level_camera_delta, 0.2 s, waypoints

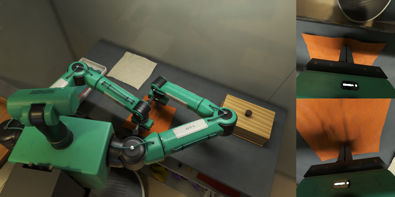R 50 1118 679, 0 100 0, -87 0 50, 2. L -38 1119 527, 1 100 -1, -86 1 50, 1. Base. Camera 1132, -1 84 55, 100 1 0

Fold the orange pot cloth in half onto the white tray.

R500502500500500500501 L501502500500500500504 B500500500
